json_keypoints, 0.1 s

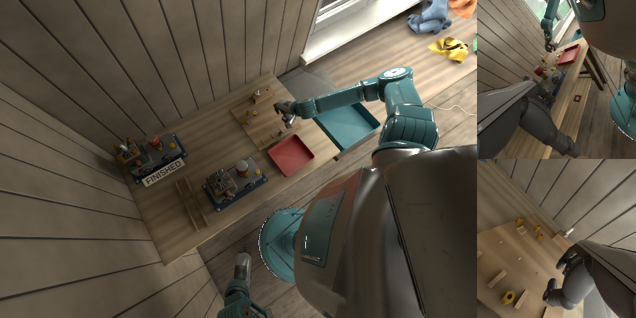R 362 -466 57, 1 -1 -100, 83 -56 1, 13, tips 18 27 107, 18 67 108, 7 44 74. L 280 183 173, 0 0 -100, -34 94 0, 64, tips 15 7 124, 15 -100 125, 7 -44 75. Base. Camera 303 118 993, 16 -31 -94, -92 -39 -3
{"right": {"points": [361.4, -465.4, 177.1, 348.3, -456.7, 57.0, 375.9, -475.5, 57.2], "thumb": [17.6, 26.9, 106.9], "index": [17.5, 66.7, 108.2], "middle": [6.6, 43.8, 73.8]}, "left": {"points": [280.4, 182.7, 293.2, 265.8, 222.2, 173.2, 294.8, 143.1, 173.2], "thumb": [15.4, 7.3, 124.2], "index": [14.8, -100.3, 124.9], "middle": [6.6, -43.6, 74.5]}, "base": [0.0, 0.0, 0.000]}

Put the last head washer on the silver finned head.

{"right": {"points": [356.5, -487.7, 166.9, 344.7, -477.6, 46.8, 369.1, -500.0, 47.1], "thumb": [17.6, 27.0, 106.9], "index": [17.5, 66.7, 108.1], "middle": [6.7, 43.8, 73.9]}, "left": {"points": [280.3, 182.7, 293.2, 265.7, 222.4, 173.2, 294.7, 142.9, 173.2], "thumb": [15.4, 7.1, 124.3], "index": [14.8, -101.0, 124.7], "middle": [6.6, -43.6, 74.7]}, "base": [0.0, 0.1, 0.000]}
